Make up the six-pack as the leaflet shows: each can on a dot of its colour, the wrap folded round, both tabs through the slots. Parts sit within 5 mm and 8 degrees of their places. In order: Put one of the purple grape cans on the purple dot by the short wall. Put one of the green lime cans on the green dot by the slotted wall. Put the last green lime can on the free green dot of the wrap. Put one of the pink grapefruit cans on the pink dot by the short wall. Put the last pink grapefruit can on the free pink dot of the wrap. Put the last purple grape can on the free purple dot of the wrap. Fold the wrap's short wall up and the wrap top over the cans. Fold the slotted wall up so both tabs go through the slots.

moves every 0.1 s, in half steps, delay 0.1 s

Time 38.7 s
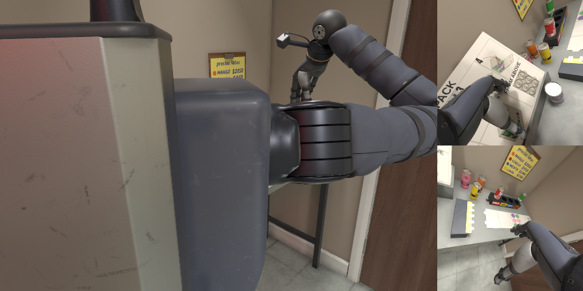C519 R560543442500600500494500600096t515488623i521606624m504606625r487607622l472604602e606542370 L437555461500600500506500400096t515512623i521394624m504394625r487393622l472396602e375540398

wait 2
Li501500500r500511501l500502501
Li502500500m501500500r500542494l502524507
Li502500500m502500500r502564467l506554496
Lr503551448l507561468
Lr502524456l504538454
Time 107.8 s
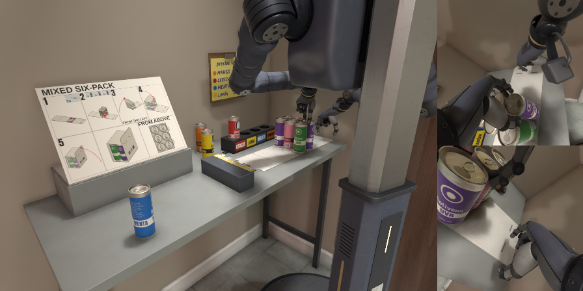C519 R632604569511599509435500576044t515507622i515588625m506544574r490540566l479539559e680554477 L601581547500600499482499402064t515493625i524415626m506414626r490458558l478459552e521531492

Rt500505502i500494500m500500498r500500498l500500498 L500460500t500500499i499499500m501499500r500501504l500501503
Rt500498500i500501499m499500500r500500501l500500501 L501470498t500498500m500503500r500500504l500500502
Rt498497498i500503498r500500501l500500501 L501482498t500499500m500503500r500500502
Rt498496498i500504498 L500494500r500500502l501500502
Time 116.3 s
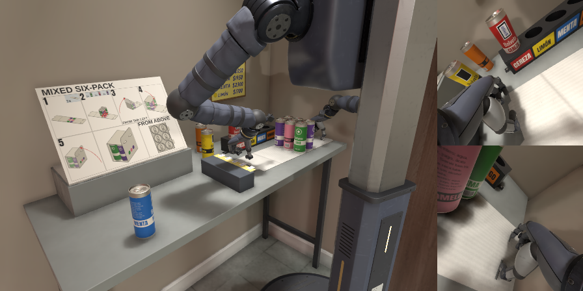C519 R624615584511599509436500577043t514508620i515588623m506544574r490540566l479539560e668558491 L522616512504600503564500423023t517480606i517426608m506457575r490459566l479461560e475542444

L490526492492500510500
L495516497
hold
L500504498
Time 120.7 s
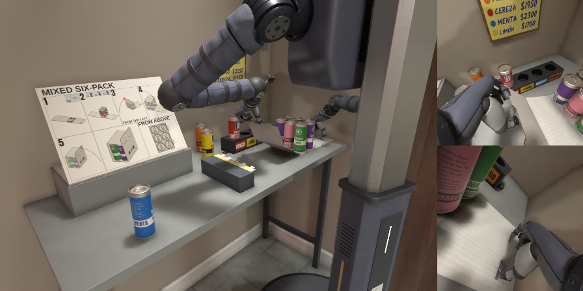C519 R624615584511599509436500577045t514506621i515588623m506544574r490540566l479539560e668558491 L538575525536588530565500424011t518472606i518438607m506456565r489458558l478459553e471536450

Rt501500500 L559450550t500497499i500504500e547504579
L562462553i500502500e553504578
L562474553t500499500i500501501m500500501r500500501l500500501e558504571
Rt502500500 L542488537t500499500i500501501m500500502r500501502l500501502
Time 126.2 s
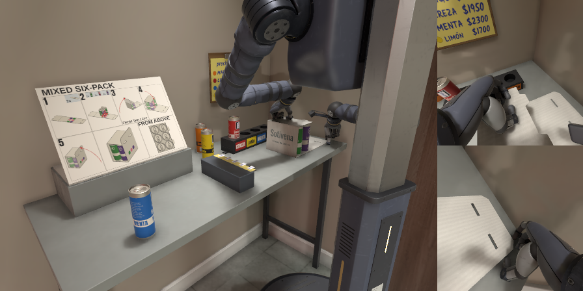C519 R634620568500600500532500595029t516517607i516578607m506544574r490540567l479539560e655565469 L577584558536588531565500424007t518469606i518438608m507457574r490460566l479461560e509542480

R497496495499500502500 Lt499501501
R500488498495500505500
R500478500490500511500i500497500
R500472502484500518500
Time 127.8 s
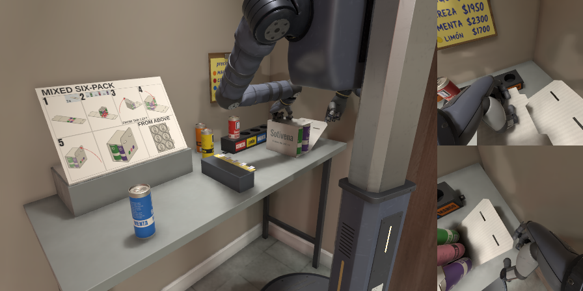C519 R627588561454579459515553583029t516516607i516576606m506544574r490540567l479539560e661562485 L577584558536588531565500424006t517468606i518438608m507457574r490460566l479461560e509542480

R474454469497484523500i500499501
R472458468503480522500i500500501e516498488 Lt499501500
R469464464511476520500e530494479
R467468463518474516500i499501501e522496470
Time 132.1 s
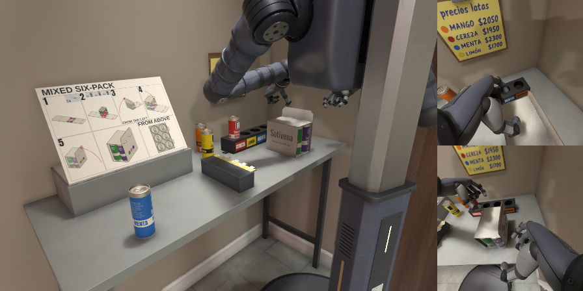C519 R622565535450574455457523587040t515509615i515584616m506544574r490540567l479539560e672559465 L570565552536588530565500424040t515491616i515415616m507456574r490460566l479461560e499537480

hold
hold
hold
hold
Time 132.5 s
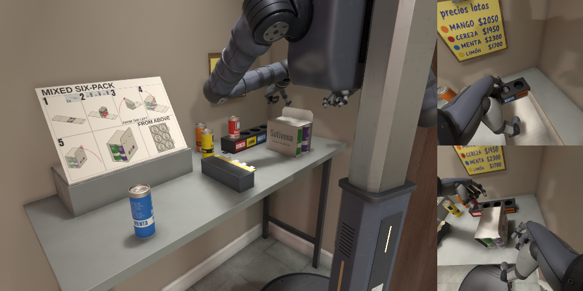C519 R621566535450574455457523587040t515509615i515584616m506544574r490540567l479539560e671559465 L570565552536588530565500424040t515491616i515415616m507456574r490460566l479461560e499537480

hold
hold
hold
hold
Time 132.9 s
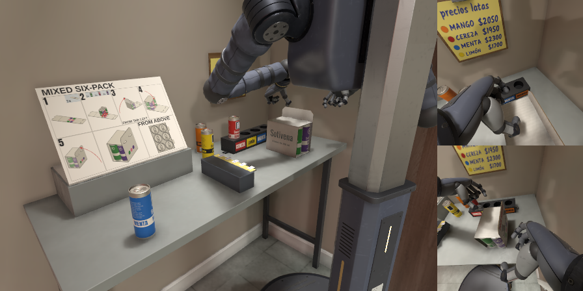C519 R621566535450574455457523587040t515509615i515584616m506544574r490540567l479539560e671559465 L570565552536588530565500424040t515491616i515415616m507456574r490460566l479461560e499537480

done
